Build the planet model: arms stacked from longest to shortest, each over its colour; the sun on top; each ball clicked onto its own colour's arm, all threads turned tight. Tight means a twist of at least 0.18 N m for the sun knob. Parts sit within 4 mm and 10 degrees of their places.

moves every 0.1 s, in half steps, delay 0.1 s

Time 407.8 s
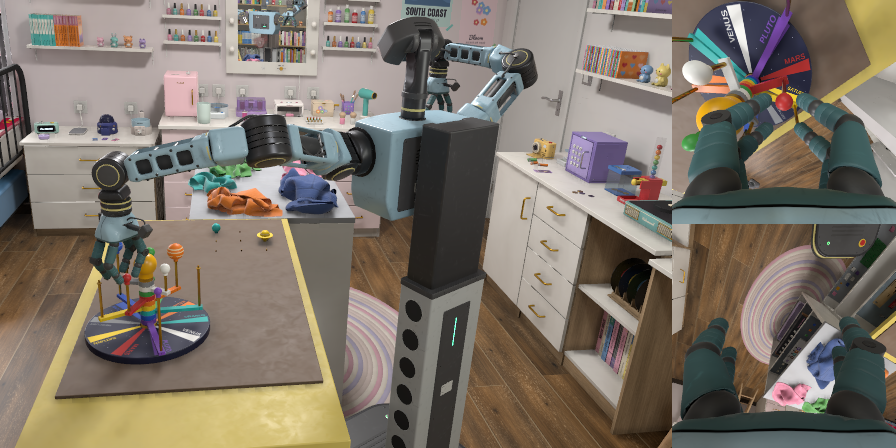C521 R584600772500600500424500435112t519434631i519566631m481566631r481434631e634551717 L392645544500600499449499414024t519520631i519480631m481480631r481520631e467573552

L501444502
L500454502
L499472504
hold
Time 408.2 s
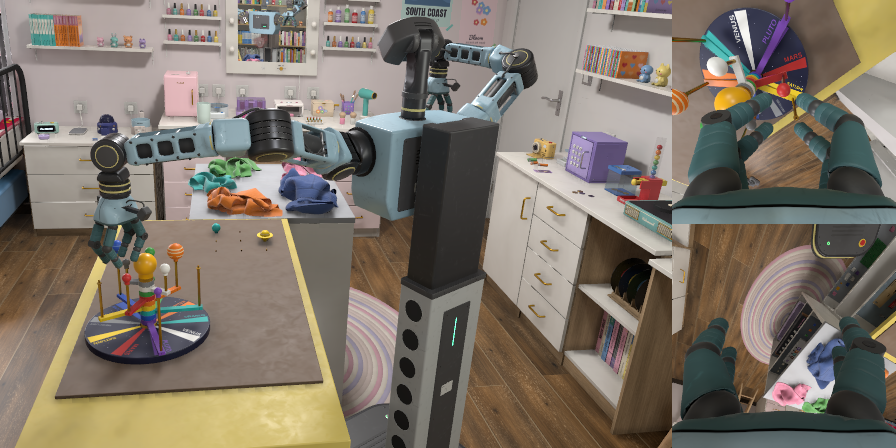C521 R584600772500600500424500435112t519434631i519566631m481566631r481434631e634551717 L392635543500600499449499414024t519520631i519480631m481480631r481520631e468571553

hold
hold
hold
B500500494
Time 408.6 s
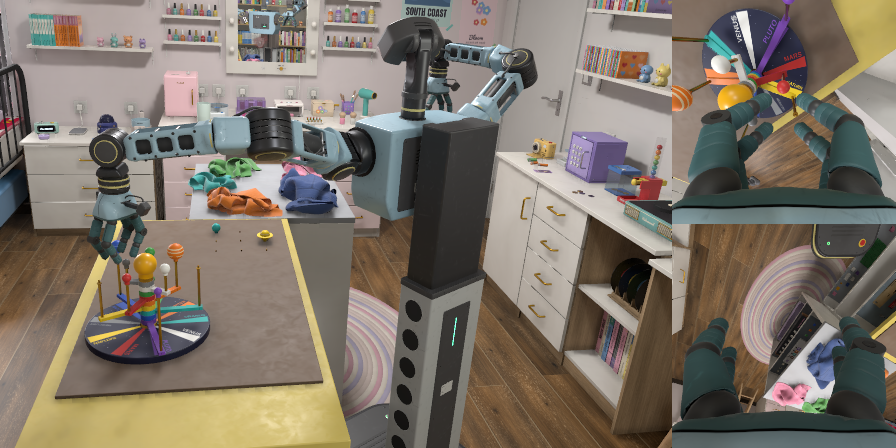C521 R584600772500600500424500435112t519434631i519566631m481566631r481434631e634551717 L392635544500600499449499414024t519520631i519480631m481480631r481520631e468570553

B500500482
B500500467
B500500454
B501501443
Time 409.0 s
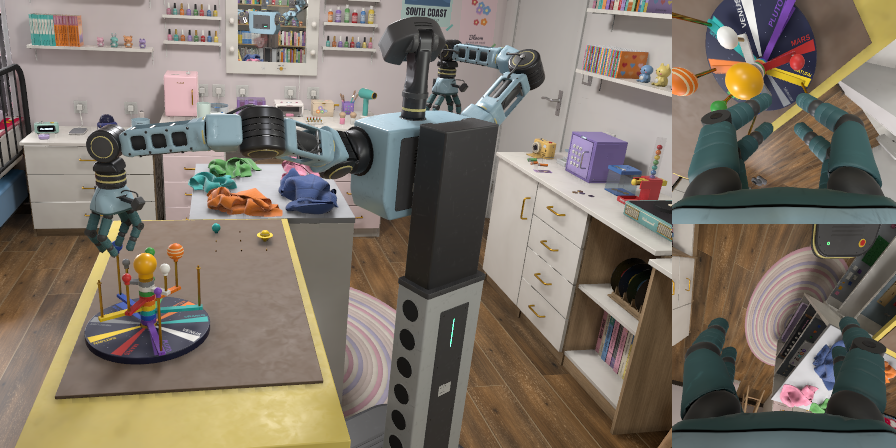C521 R596600769500600500418500442112t519434631i519566631m481566631r481434631e641551710 L384635558500600500441499419024t519520631i519480631m481480631r481520631e461570561

B501501434
B500501428
B500500426
B501500427
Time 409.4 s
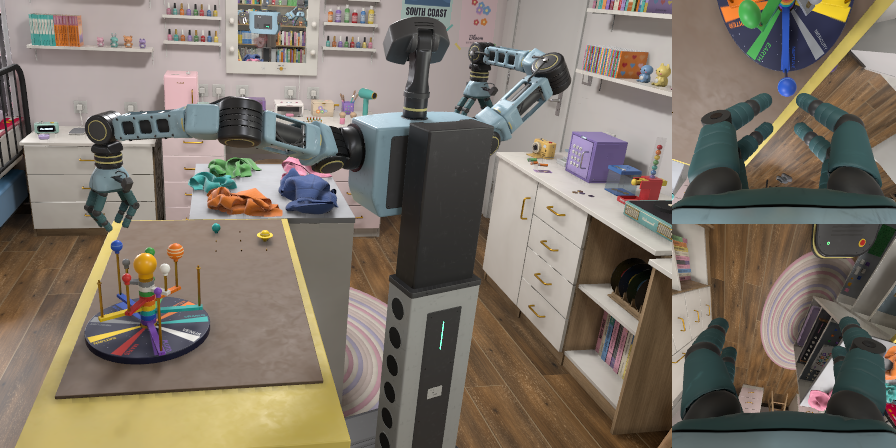C521 R623600758500600500408500460112t519434631i519566631m481566631r481434631e654551691 L372635595500600500426499433024t519520631i519480631m481480631r481520631e448570582

B501500431
B501500438
B501500450
B501501463
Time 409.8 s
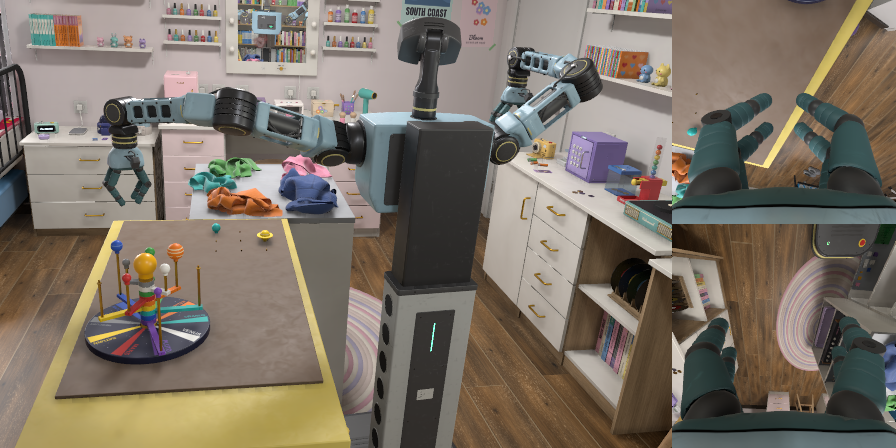C521 R646601746500600500402499478112t519434631i519566631m481566631r481434631e663551672 L370634632499600499415499448024t519520631i519480631m481480631r481520631e439572605

B500501477
hold
hold
hold
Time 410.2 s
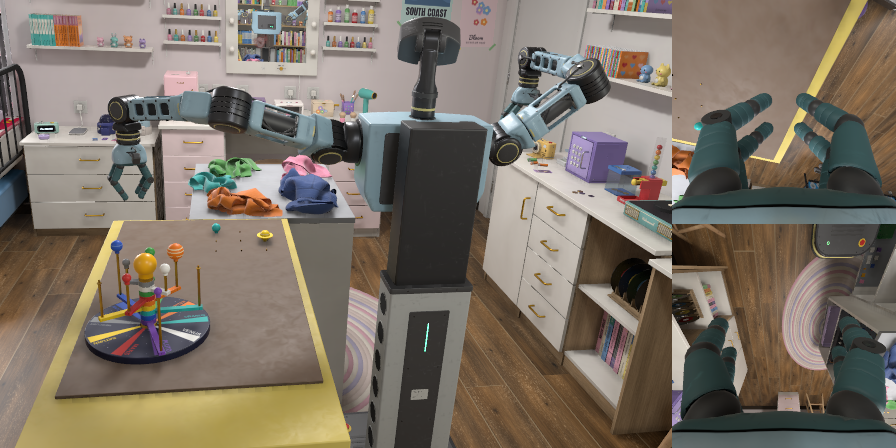C521 R649600740500600500402500482112t519434631i519566631m481566631r481434631e664550667 L369634638499600500413499451024t519520631i519480631m481480631r481520631e438572610

hold
hold
hold
hold
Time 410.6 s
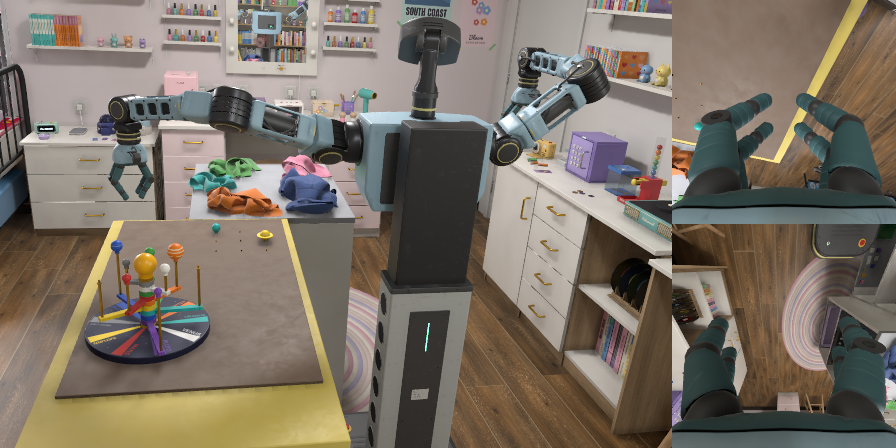C521 R649600741500600500402500482112t519434631i519566631m481566631r481434631e664550668 L369634638499600500413499451024t519520631i519480631m481480631r481520631e438572610

hold
hold
L497526503
L496552501
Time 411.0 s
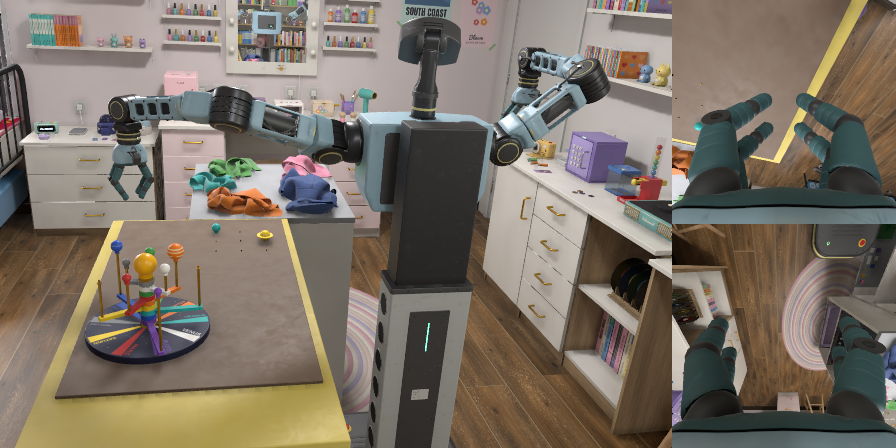C521 R649600741500600500402500482112t519434631i519566631m481566631r481434631e664550668 L369635638499600500413499451024t519520631i519480631m481480631r481520631e438572610

L496592501
L497618503500502500500r500501500
L502630517500512500500
L509620537500526500500t500501500i500499500m500499500
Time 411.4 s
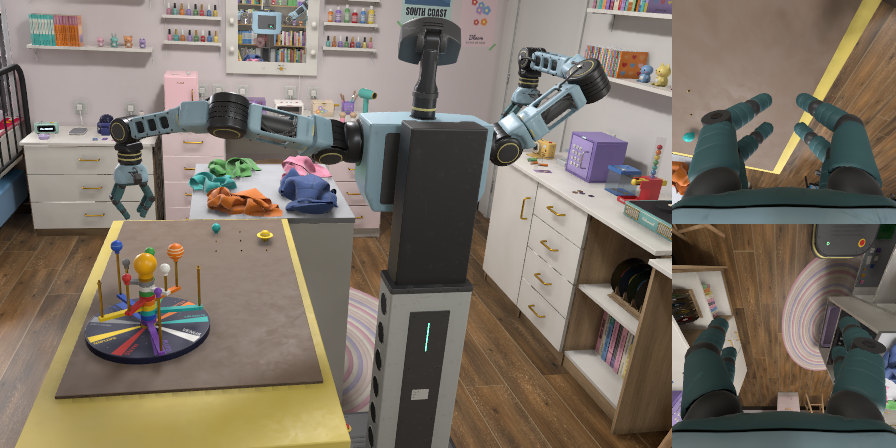C521 R649600741500600500402500482112t519434631i519566631m481566631r481434631e664550668 L369653639500600500412500453024t519520631i519480631m481480631r481521631e435577611

L525590572500550500500r500501500
L540558603500570500500t500502500i500498500m500498500r500502500
L552532627500584500500e492512514
L561520640500586500500t500502500i500498500m500498500r500502500e489518520
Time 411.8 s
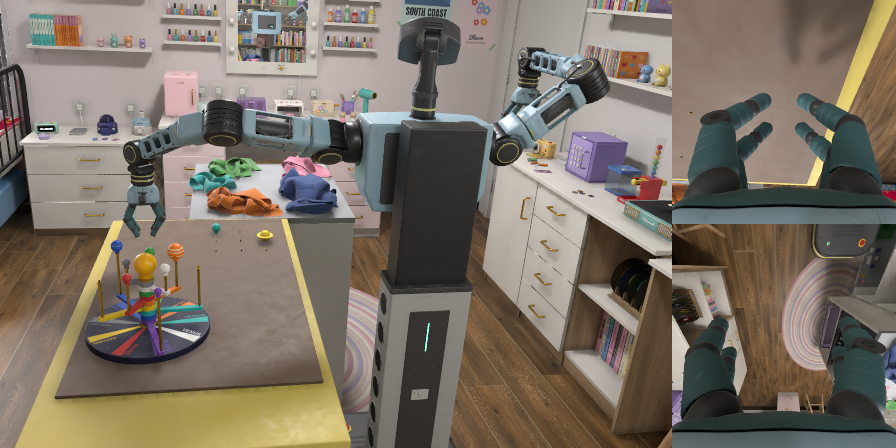C521 R649600741500600500402500482112t519434631i519566631m481566631r481434631e664550668 L376666654500600500401500488027t519522631i519478631m481478631r481522631e432582616

L564516643500582500500
L569516642500576500500t500502500i500498500m500498500r500502500
L571516640500568500500
L576516639502560500500t500502500i500498500m500498500r500502500
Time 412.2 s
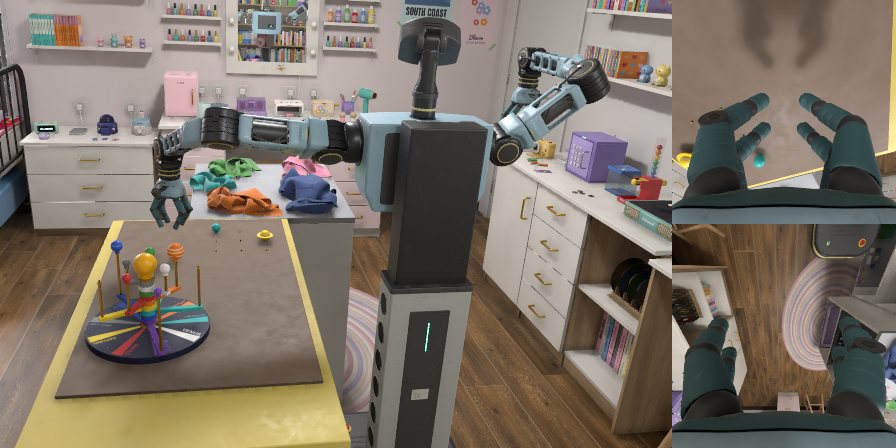C521 R649600741500600500402500482112t519434631i519566631m481566631r481434631e664550667 L388668679500600499407500536031t519524631i519476631m481476631r481524631e429587623

L579516636502550499500
L581516634502542499500i500498500
L581518628500532498500i500499500
L577522617500524500500
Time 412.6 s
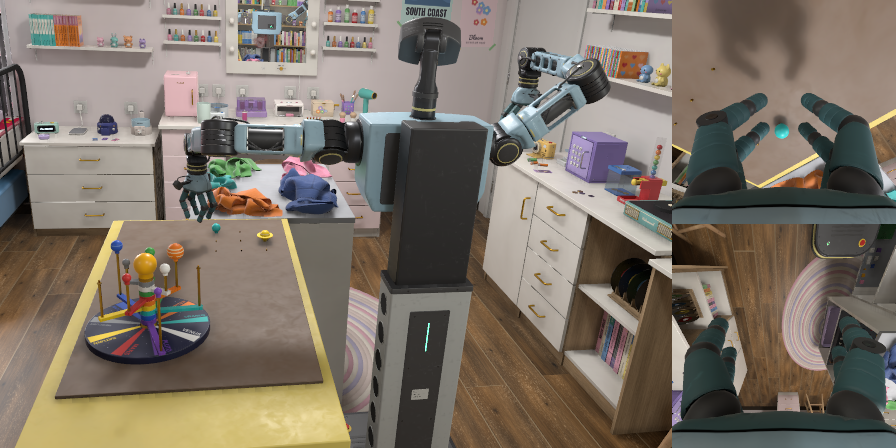C521 R649600741500600500402500482112t519434631i519566631m481566631r481434631e664550667 L403671702500600500420500560034t519525631i519475631m481475631r481525631e427597634

L561524590502514500500
L542522562502508500500
L522516535
L508510517
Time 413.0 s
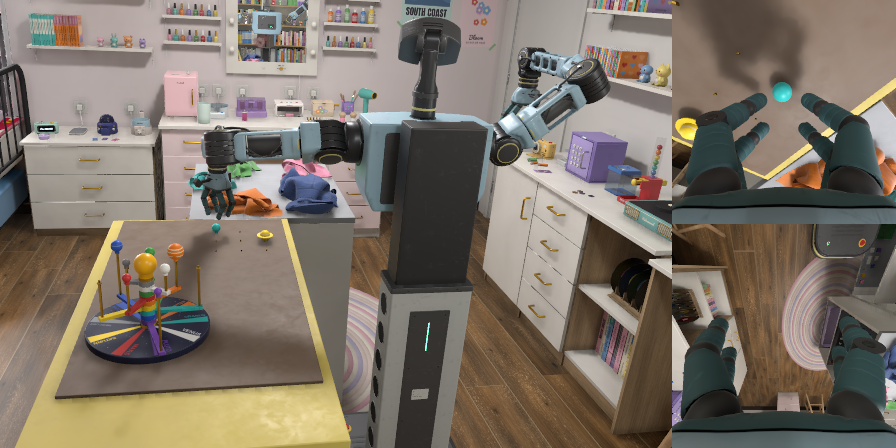C521 R649600741500600500402500482112t519434631i519566631m481566631r481434631e664550667 L412674715500600500424500565034t519525631i519475631m481475631r481525631e427604643

L500506508
hold
hold
hold
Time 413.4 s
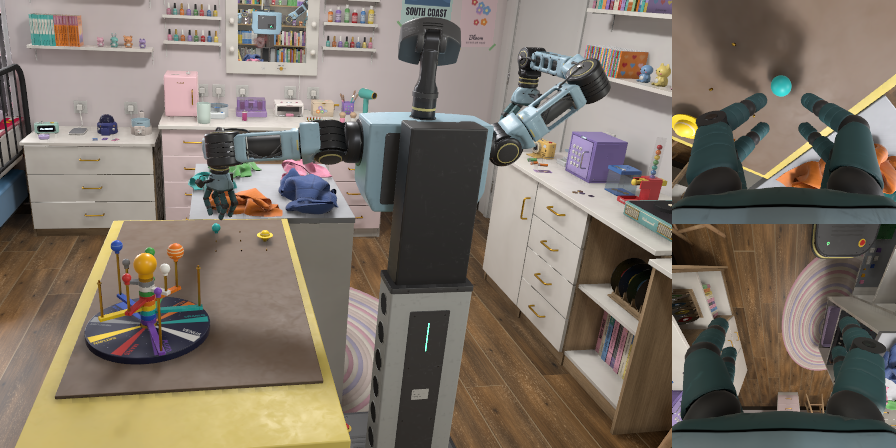C521 R649600741500600500402500482112t519434631i519566631m481566631r481434631e664550667 L413674716500600500424500565034t519525631i519475631m481475631r481525631e427604644

hold
L498504501
hold
L496506501
L494506500
L494506500
hold
